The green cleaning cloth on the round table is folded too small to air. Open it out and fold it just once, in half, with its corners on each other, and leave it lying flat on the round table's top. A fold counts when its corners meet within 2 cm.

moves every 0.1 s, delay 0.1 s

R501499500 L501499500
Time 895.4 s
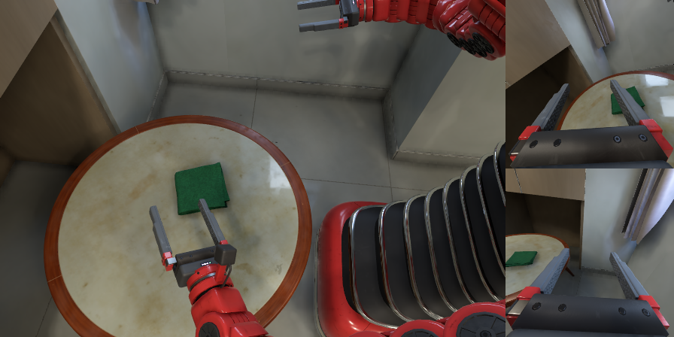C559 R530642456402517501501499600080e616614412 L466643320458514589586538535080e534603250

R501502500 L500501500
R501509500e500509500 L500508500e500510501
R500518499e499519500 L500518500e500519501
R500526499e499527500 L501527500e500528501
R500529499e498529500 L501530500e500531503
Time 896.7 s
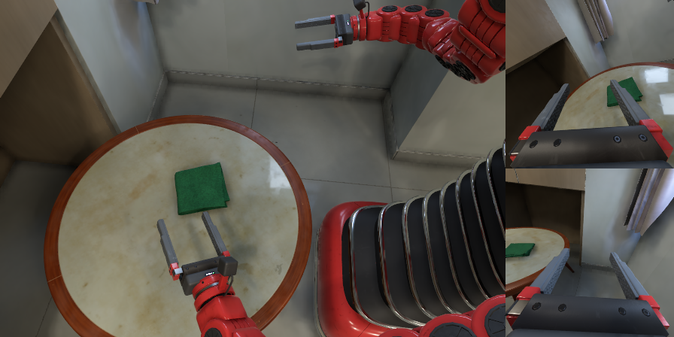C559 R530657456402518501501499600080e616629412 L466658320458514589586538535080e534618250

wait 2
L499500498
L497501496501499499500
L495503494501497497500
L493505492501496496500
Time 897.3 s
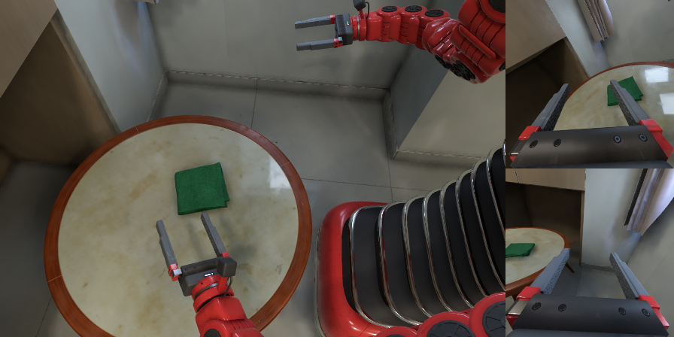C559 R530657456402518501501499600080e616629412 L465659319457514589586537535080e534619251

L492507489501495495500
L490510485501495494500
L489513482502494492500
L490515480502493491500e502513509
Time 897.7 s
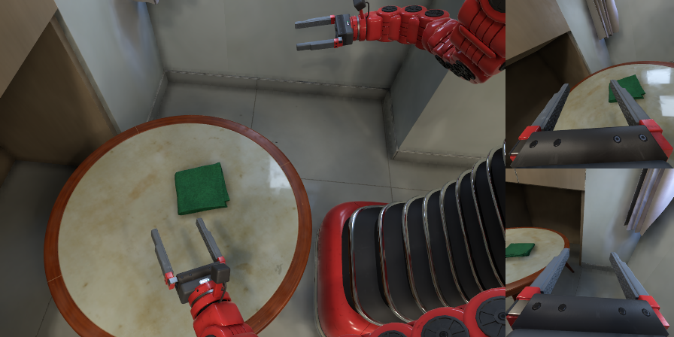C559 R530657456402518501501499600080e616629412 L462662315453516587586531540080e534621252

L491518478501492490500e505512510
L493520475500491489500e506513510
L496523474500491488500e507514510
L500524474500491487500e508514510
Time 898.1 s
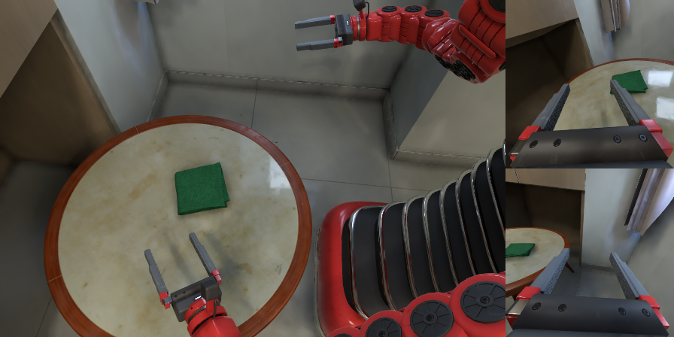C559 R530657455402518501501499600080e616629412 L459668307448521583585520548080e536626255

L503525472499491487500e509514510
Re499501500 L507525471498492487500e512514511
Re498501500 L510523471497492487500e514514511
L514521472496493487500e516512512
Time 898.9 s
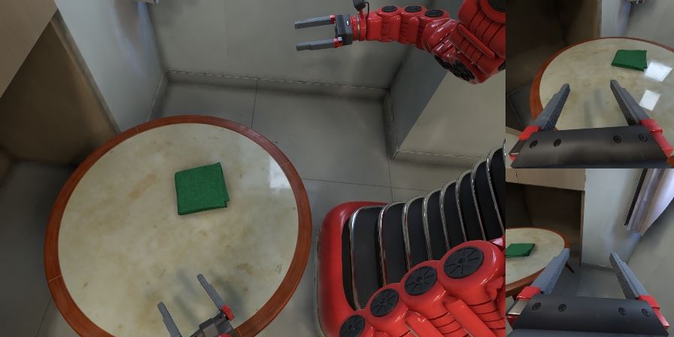C559 R530657455402517501501499600080e616629411 L466683288444544571578498563080e545633262

L521504480492497490500e516502505
L520499483491498491500e516501504
L520496486491498491500e516499503
L518493491491499492500e515498503
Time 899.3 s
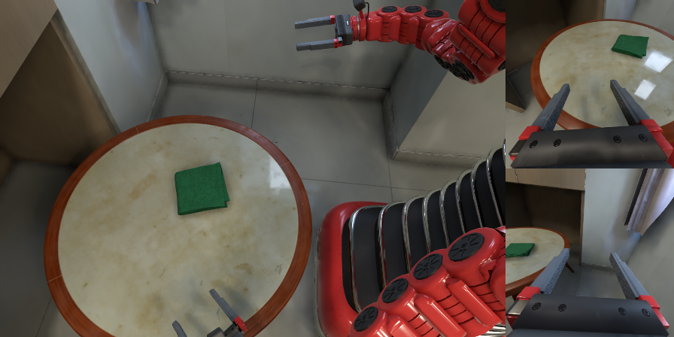C559 R530657456402518501501499600080e616629411 L473684281447556564575495566080e550634263

L516491492491499493500e513497502
L514489495492500495500e511496502
L513488498493500496500e510496502
L512488500493501496500e508495502
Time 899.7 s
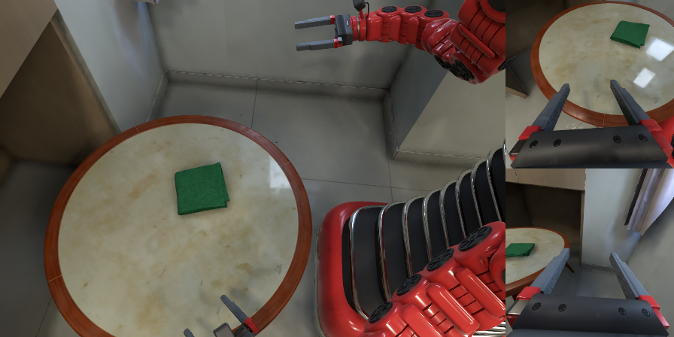C559 R530657456402518501501499600080e616629411 L479682278451567556573496568080e555633264

L510489501494501497500e507496501
L507490501495501498500e505496500
L506492501496501499500e504497500
L504492501497501499500e502497500
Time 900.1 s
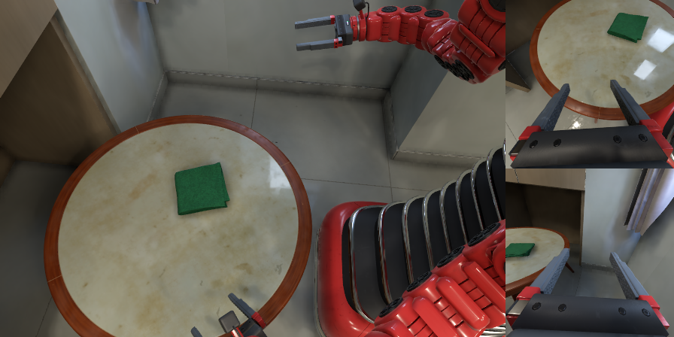C559 R530657456402518501501499600080e616629411 L482678279455573551574499568080e558632265

L503495502498501499500e501499500
hold
hold
L501499500
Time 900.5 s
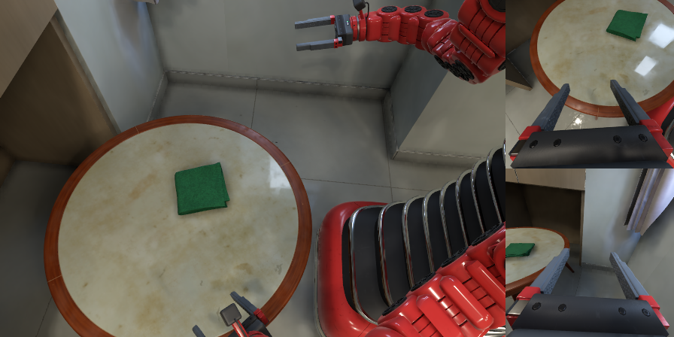C559 R530657456402518501501499600080e616629411 L483676279456575549574500567080e558631265

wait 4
L501498499
hold
hold
L501499500
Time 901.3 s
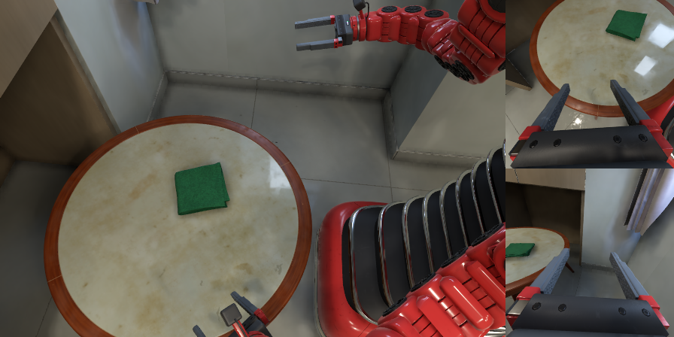C559 R530657456402518501501499600080e616629411 L484676279456575549574500567080e558631265

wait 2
R497501492500499499500
R492505483500499496500
R483510468500498493500
R477514457500497490500
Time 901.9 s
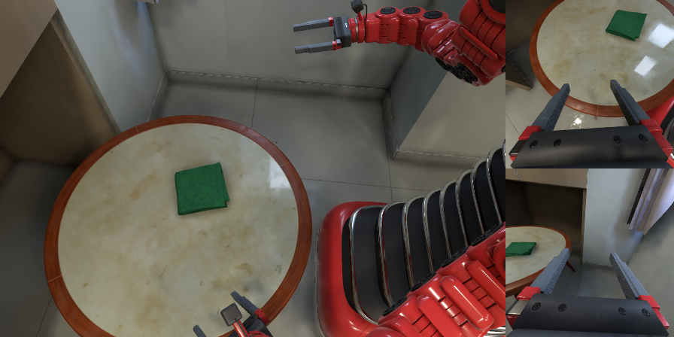C559 R528659451402522500500499600080e617629409 L484676279456575549574500567080e558631265

R472516449500496489500
R471519446500495488500
R471519445500495488500
R470518445501495488500
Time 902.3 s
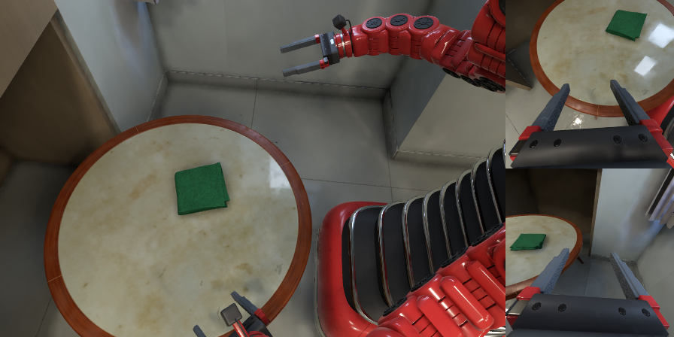C559 R519665435406534496495500600080e617628404 L484676279456575549574500567080e558631265

R472519445501496488500
R472518446501496488500
R475518450501497489500e480482517
R476515455501497490500e473480521
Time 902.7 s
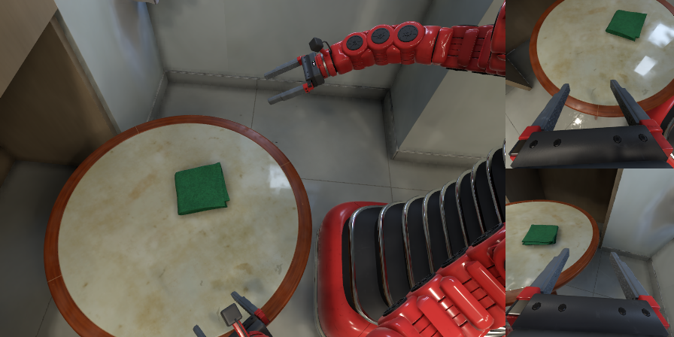C559 R508673415413549491490500599080e612622406 L484676279456575549574500567080e558631265

R478513460501497491460e469483519
R480511463501497492460e471495507
R481509466501497493460
R483511467501498493460
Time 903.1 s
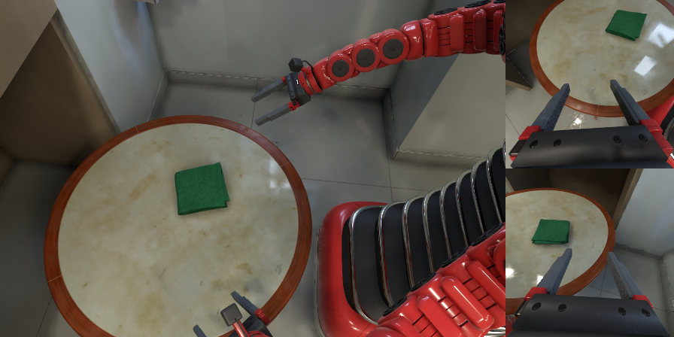C559 R501677402418556489486500599062e604619411 L484676279456575549574500567080e558631265

R479512463501498491469
R476515456501497489500
R473518451502496487500
R472518449502496487500
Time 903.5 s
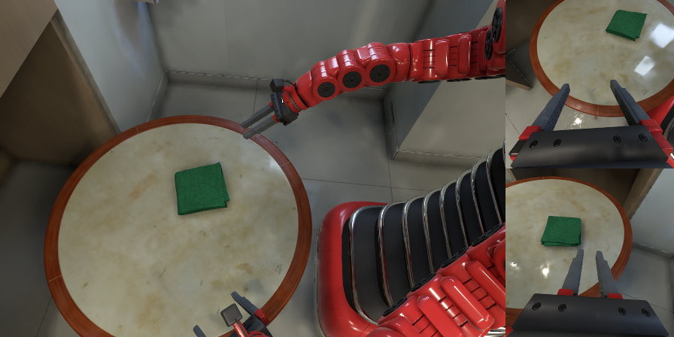C559 R494682389425564487483500599024e596628400 L484676279456575549574500567080e558631265

R473517450502496488500
R476515454502496489500
R482512463502496491500
R488509474501497493500e473498490
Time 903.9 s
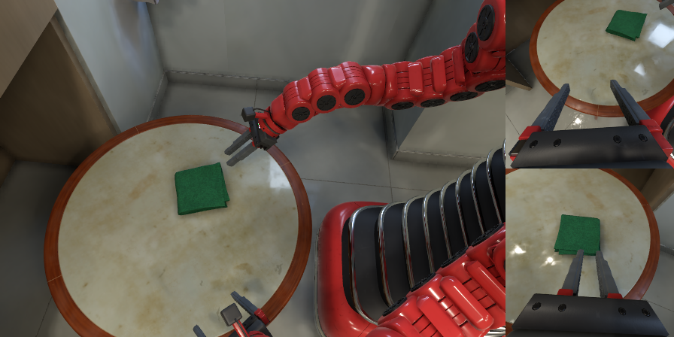C559 R483689370436575486478500598024e577634384 L483676279456575549574500567080e559631265

R494503486e484497499
Re492497503
hold
hold
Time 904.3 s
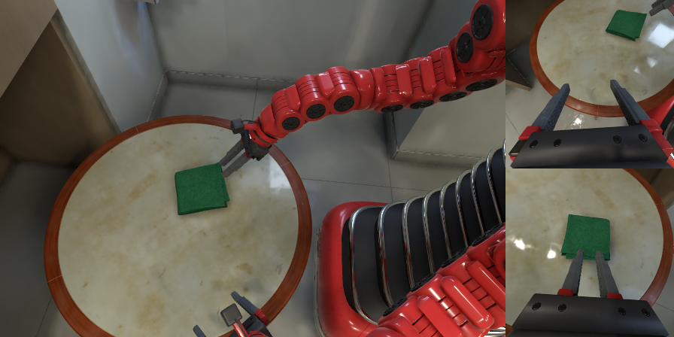C559 R482690367438577485477500597024e573634384 L484676279456575549574500567080e559631265

hold
R500499500
hold
hold
R501498500
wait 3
R496504498
R492511496
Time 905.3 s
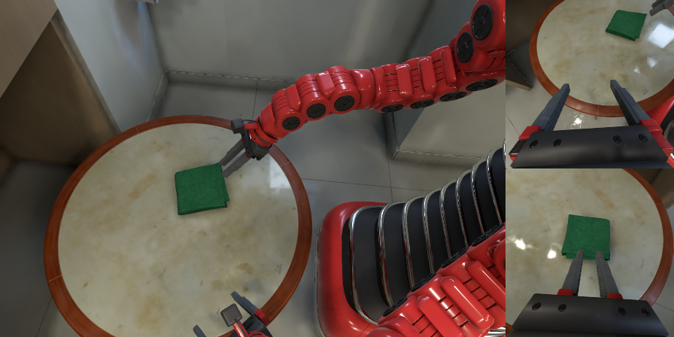C559 R482690367438577485477500597024e573634384 L484676279456575549574500567080e559631265

R487520494
R486527494
R486529493501500501500
R488527495
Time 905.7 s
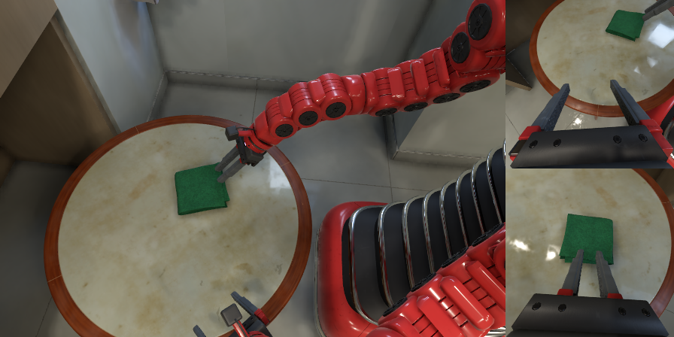C559 R478696365439577485477501597024e569635382 L484676279456575549574500567080e559631265

R493521497
R497514499
R499507500500501500500
hold
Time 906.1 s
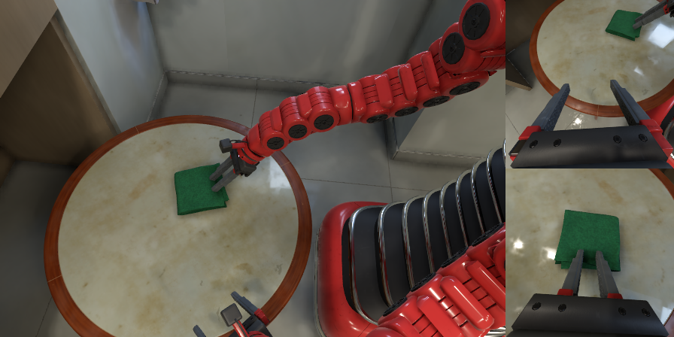C559 R474704364438577485476500597023e565637379 L484676279456575549574500567080e559631265

hold
R500501500500500499492
R500500500500500499490
R499500500500500498490
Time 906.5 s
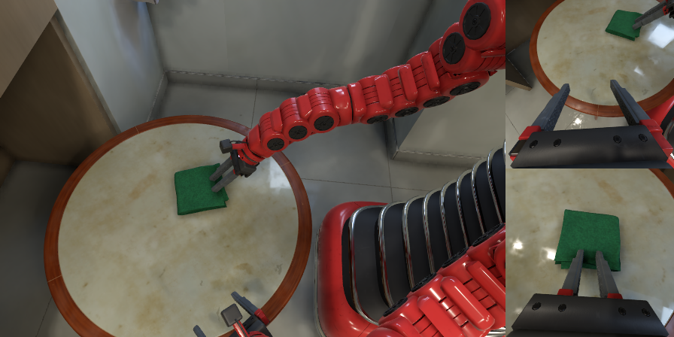C559 R474704364438577485477500597021e565637379 L484676279456575549574500567080e558631265

R499500500501500498490
R499500500501500498493e494497503
R500501500501500499493e495497505
R500501500500500499494e495496506
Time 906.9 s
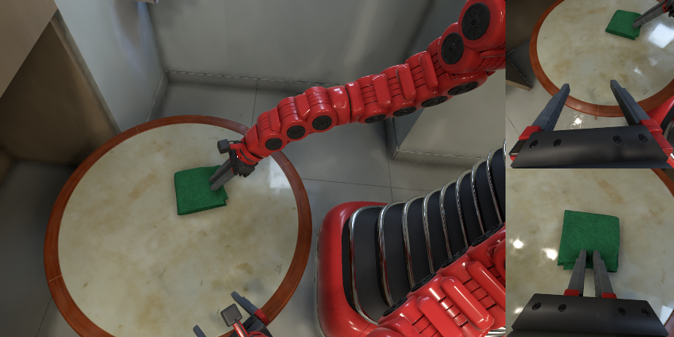C559 R474704363439578486477500597007e563636380 L484676279456575549574500567080e558631265

R500501501500500499500e495497504
R500501501500500498500e494497504
R499499501e494497504
R498491500500500500500e496496505
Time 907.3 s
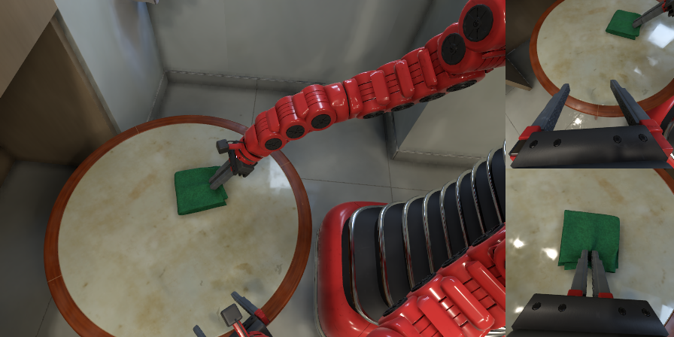C559 R474704363440579486477500597007e562635382 L484676279456575549574500567080e558631265

R496481499e499494504
R494473499500500502500e500493504
R494472499500500502500e500493504
R495479499499500503500e500495504
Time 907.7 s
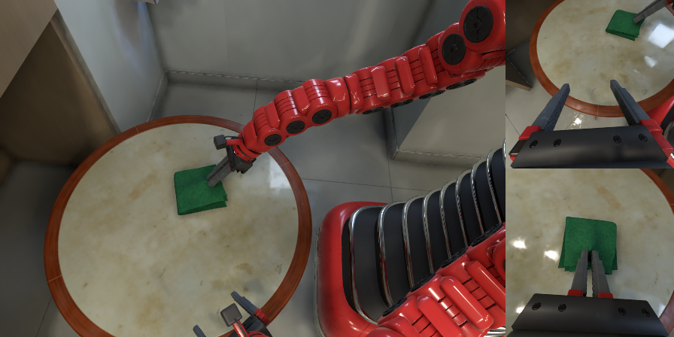C559 R472698363439578486477500597007e562634383 L483676279456575549574500567080e558631265

hold
hold
R501499500500500500500
hold
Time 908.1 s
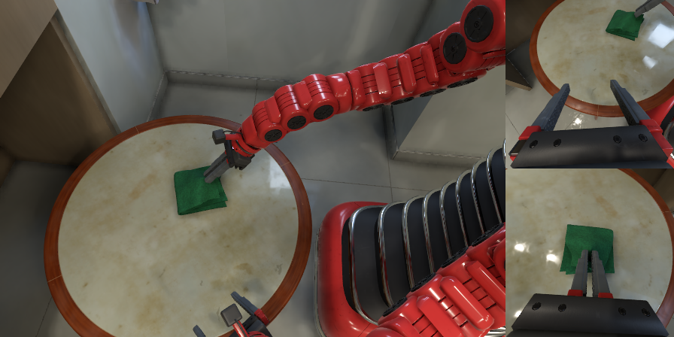C559 R471694363438577485477500597007e562633384 L484676279456575549574500567080e559631265

hold
R500494493500497500500
R500487483499493501500
R499476468499487503500
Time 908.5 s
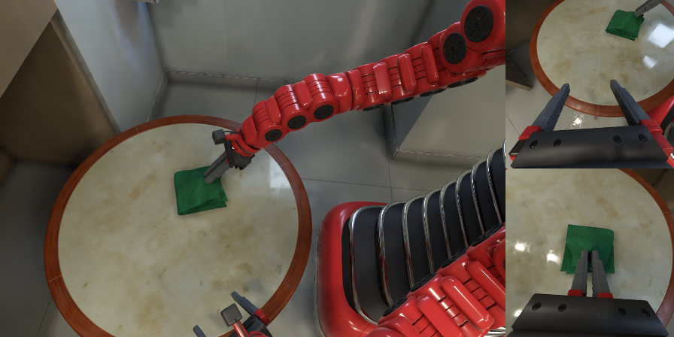C559 R471693362438577484475500597007e562632384 L484676279456575549574500567080e559631265

R500467457499482504500
R499461449498478504500
R500459447498477504500
R501460446497476504500
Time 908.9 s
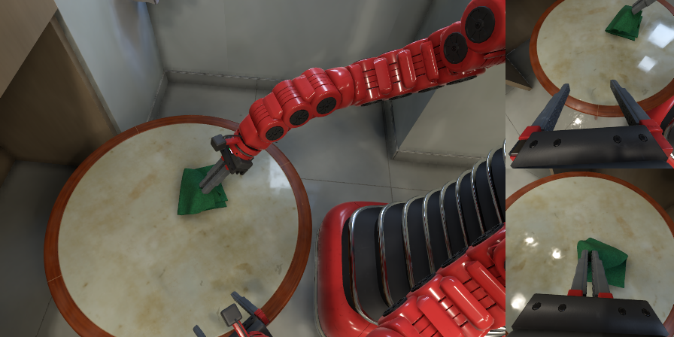C559 R471683348439574471456500590007e560629384 L484676279456575549574500567080e559631265

R503459446497476504500e482488495
R504459448496476504500e480489493
R504459450496476504500e479489491
R507461452496476503500e477488490
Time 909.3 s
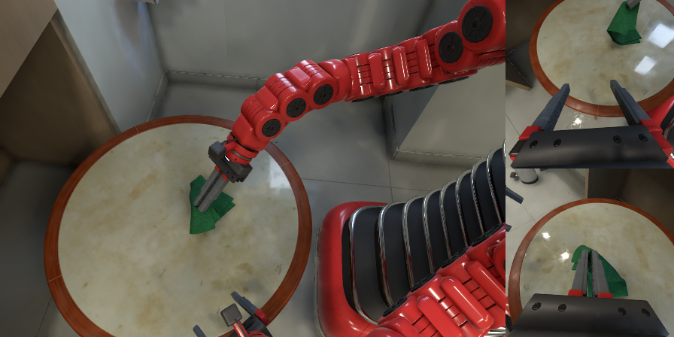C559 R472669329447570452433500574006e555625383 L484676279456575549574500567080e559631265

R509461453496476503490
R512462456496476502500
R513462460496476502500
R516465469496476501500
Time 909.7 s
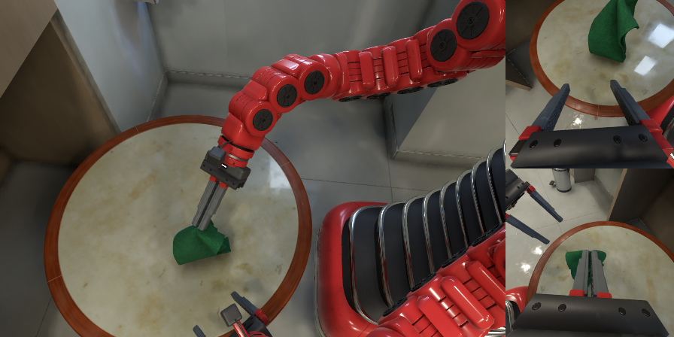C559 R476655312462566435413500550004e545620379 L483676279456575549574500567080e559631265

R516470482497478501500
R513490508499484500500
R510514532502491499500
R508536547505497498500
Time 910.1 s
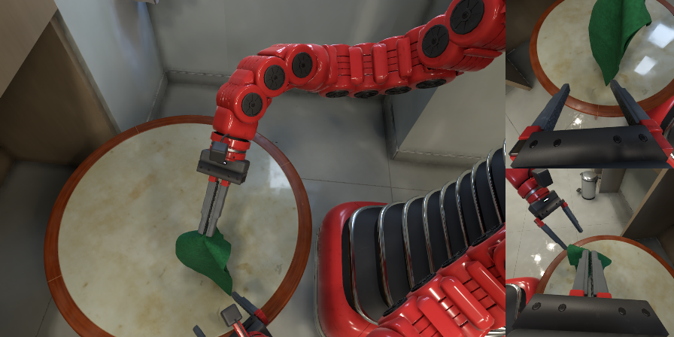C559 R480649309475564427405500532004e541617379 L483676279456575549574500567080e559631265

R506547548506499498500
R505551546507500498500
R505553543507500498500e508513511
R505553544507500498500e507513509
